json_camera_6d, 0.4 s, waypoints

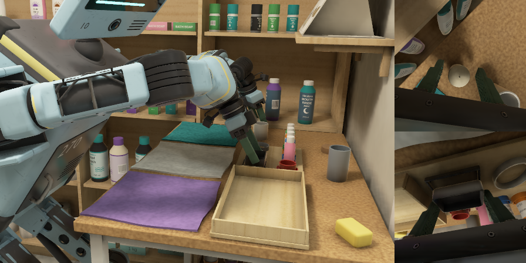R 157 60 1058, 47 87 12, 23 -25 94, 75. L 230 -41 1446, 38 84 37, 33 25 -91, 56. Base. Camera 397, 2 -96 -27
{"right": {"position": [0.157, 0.060, 1.058], "rotation": [-0.853, 0.414, 0.318, 0.229, -0.251, 0.940], "gripper": 0.075}, "left": {"position": [0.230, -0.041, 1.446], "rotation": [0.864, -0.470, 0.178, 0.326, 0.255, -0.911], "gripper": 0.056}, "base": [0.000, 0.000, 0.000]}

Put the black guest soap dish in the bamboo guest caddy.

{"right": {"position": [0.153, 0.069, 1.059], "rotation": [-0.854, 0.413, 0.317, 0.227, -0.253, 0.941], "gripper": 0.073}, "left": {"position": [0.230, -0.041, 1.446], "rotation": [0.864, -0.470, 0.178, 0.326, 0.255, -0.911], "gripper": 0.056}, "base": [0.000, 0.000, 0.000]}
